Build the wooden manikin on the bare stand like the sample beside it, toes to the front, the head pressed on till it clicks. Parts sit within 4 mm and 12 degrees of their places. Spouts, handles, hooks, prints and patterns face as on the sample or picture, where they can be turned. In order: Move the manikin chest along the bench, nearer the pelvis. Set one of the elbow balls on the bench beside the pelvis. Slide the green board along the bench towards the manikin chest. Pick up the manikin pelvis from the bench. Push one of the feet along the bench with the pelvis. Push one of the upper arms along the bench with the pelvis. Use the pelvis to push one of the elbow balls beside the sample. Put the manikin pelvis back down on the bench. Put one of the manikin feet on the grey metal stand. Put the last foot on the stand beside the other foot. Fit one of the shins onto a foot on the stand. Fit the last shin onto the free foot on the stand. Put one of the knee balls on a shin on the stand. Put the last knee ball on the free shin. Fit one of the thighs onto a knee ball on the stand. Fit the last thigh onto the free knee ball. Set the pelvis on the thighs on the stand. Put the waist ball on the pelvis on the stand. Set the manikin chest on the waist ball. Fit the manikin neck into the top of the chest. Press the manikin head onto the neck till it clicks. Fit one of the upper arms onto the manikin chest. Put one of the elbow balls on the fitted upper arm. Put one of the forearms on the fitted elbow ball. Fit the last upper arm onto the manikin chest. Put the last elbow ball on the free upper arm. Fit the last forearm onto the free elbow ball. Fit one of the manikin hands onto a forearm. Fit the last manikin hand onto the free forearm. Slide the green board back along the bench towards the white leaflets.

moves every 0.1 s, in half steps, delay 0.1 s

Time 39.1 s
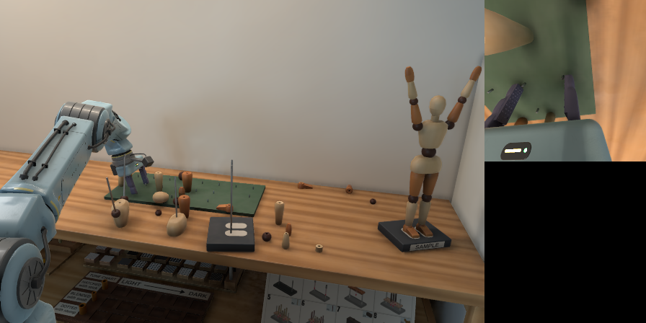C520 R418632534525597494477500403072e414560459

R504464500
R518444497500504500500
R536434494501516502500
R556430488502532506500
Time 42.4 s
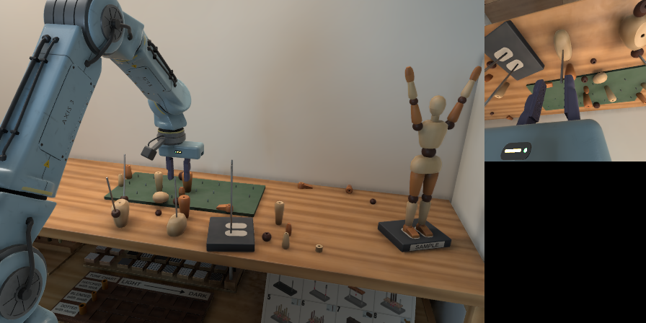C520 R456600484500600500402500521024e436505419

R504510498
R504506500
hold
hold
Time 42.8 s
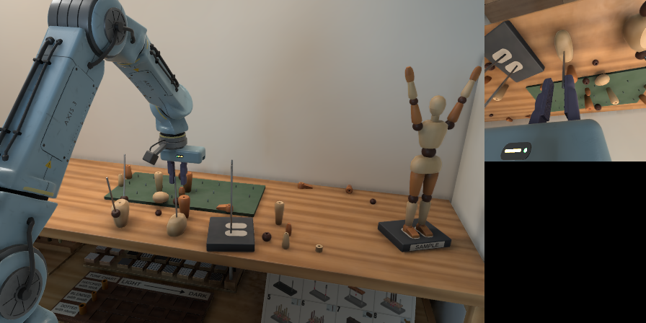C520 R457602484500600500402500521019e437506420

hold
R500500500500500500481
hold
hold
hold
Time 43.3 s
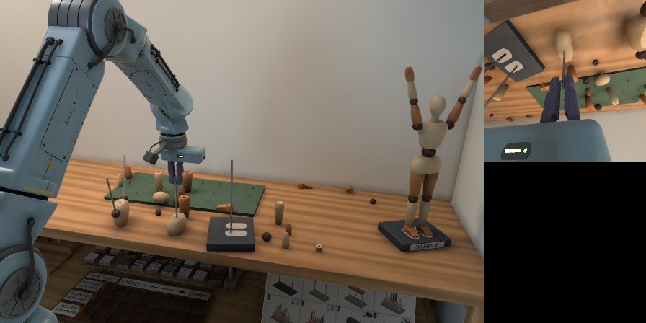C520 R457602484500600500402500521004e437506420

hold
hold
hold
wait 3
R500494500
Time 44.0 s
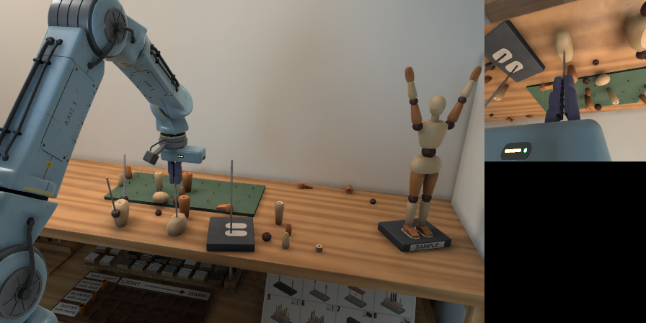C520 R457602484500600500402500521003e437506420

R500484500
R500472500
R500464500
R500464500
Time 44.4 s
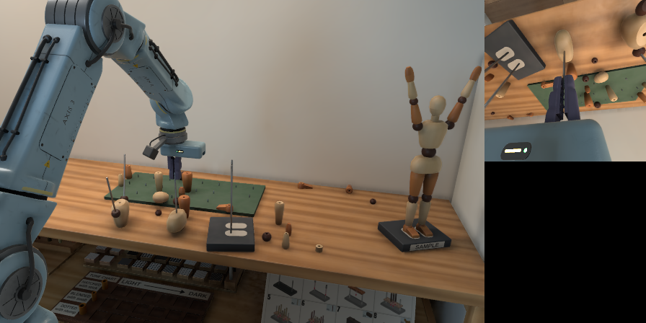C520 R457598484500600500402500521003e437505419

R500472500
R500482500
R500488500
hold
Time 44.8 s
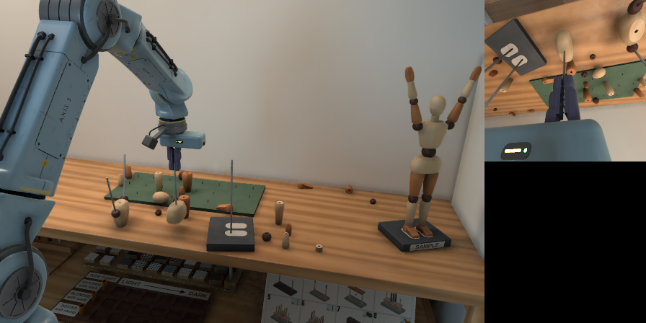C520 R457592484500600500402500521003e436504416

R500498500
hold
hold
R503484501
R507466501
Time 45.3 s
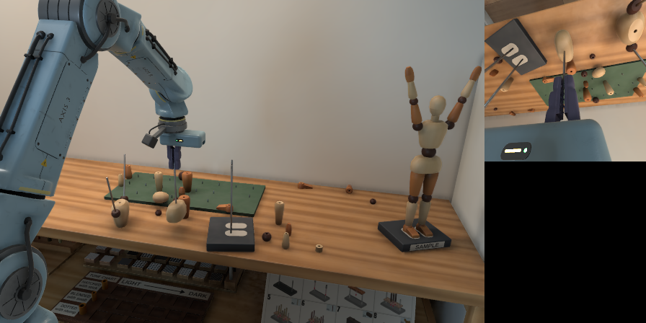C520 R457592484500600500402500521003e436503416

R522456506502504504500
R539460512501510508500
R561472516503520512500
R568486517507526517500
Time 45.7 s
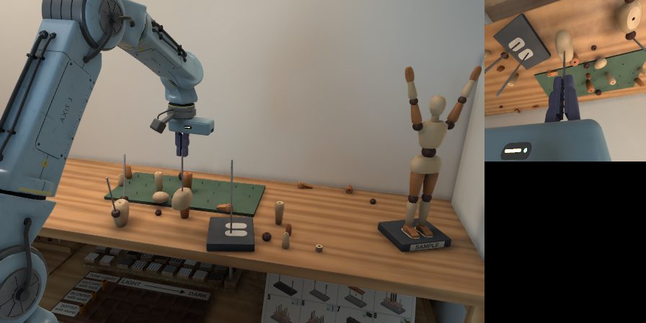C520 R463583486496600501404496526003e438503415

R566498518508530518500
R559506517508530520500
R555508518510530520500
R553510517512532519500
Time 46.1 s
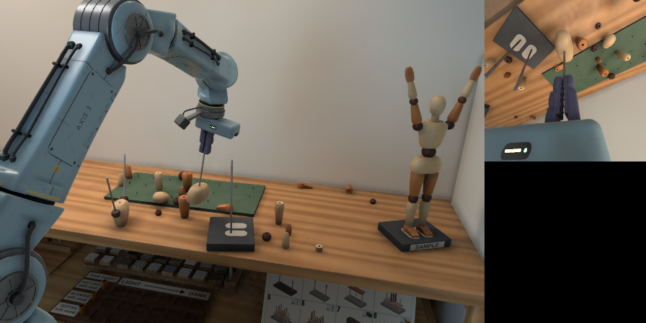C520 R477583490482598509413480546003e448508418

R548510517511532517500
R551512518513530516500
R551512520516530517500
R551514518516532517500
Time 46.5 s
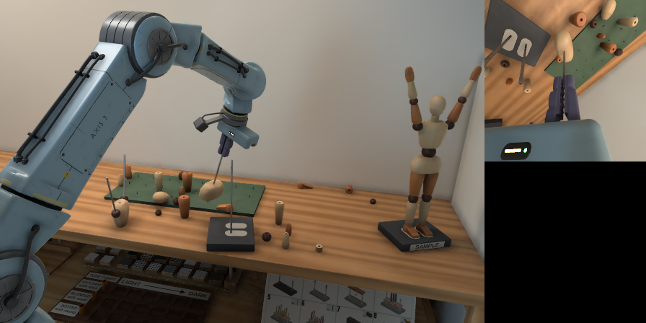C520 R488585494473593523430464562003e457513418

R551512520517532515500
R553514519516532513500
R551514520518532512500
R551516520520530511500
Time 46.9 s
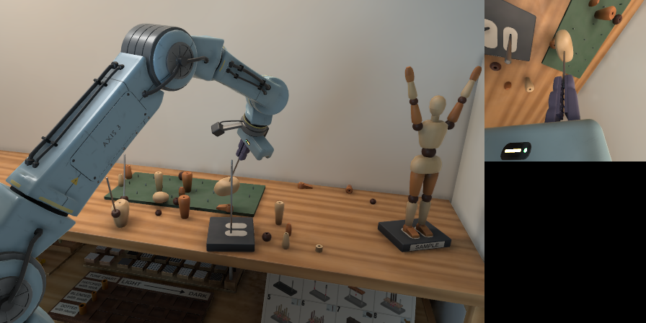C520 R499588499471586541451449571003e465518418

R551514520520530511500
R552516522519532509500
R553516524521532509500
R552516522522530506500
